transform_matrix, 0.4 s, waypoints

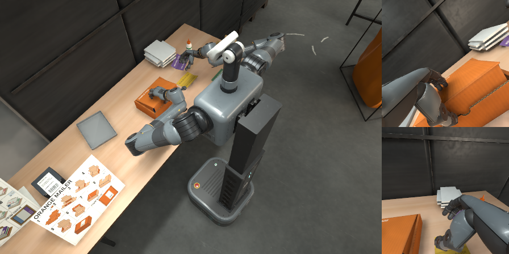R 520 -215 1078, 21 53 -82, 92 -38 -1, 52, tips 17 13 123, 27 81 125, 6 81 125, -16 81 121. L 502 31 1004, 29 4 -96, -95 -9 -29, 66, tips 16 -5 123, 27 -87 125, 6 -88 124, -16 -81 121. Base. Camera -306 580 2237, 37 -36 -86, -74 -67 -4
right matrix: 0.316 0.925 0.212 0.520 0.757 -0.380 0.531 -0.215 0.571 -0.008 -0.821 1.078; gripper: 0.052; thumb: 0.017 0.013 0.123; index: 0.027 0.081 0.125; middle: 0.006 0.081 0.125; ring: -0.016 0.081 0.121
left matrix: 0.098 -0.953 0.288 0.502 -0.995 -0.091 0.037 0.031 -0.009 -0.291 -0.957 1.004; gripper: 0.066; thumb: 0.016 -0.005 0.123; index: 0.027 -0.087 0.125; middle: 0.006 -0.088 0.124; ring: -0.016 -0.081 0.121
base: 0.000 0.000 0.000

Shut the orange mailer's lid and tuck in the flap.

right matrix: 0.316 0.925 0.212 0.520 0.757 -0.380 0.531 -0.215 0.572 -0.008 -0.820 1.078; index: 0.026 0.080 0.125; ring: -0.015 0.081 0.121
left matrix: 0.098 -0.983 0.153 0.472 -0.995 -0.096 0.020 0.014 -0.005 -0.154 -0.988 0.999; gripper: 0.065; thumb: 0.017 -0.006 0.123; middle: 0.006 -0.086 0.124; ring: -0.017 -0.088 0.121
